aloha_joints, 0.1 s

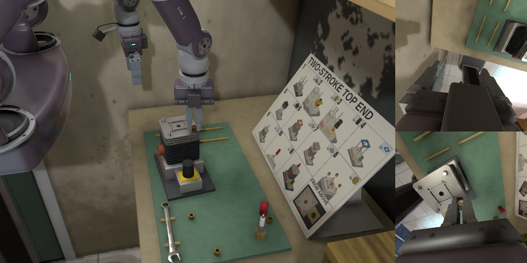R joints -29 38 32 79 0 32 130, 436 25 175, 0 0 -100, 98 -19 0, 12. L joints 18 10 37 122 0 11 -12, 301 268 220, 0 0 -100, 9 -100 0, 94. Torso joints 860. Base. Camera 291 -697 677, 17 80 -58, 98 -21 0
[0.311, 0.170, 0.644, 2.137, -0.007, 0.187, -0.212, 1.00, -0.515, 0.663, 0.553, 1.372, 0.004, 0.554, 2.274, 0.13, 0.860, 0.000, 0.000, 0.000]

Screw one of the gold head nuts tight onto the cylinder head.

[0.310, 0.170, 0.644, 2.138, -0.008, 0.187, -0.211, 1.00, -0.513, 0.664, 0.554, 1.373, 0.005, 0.552, 2.668, 0.08, 0.860, 0.000, 0.000, 0.000]
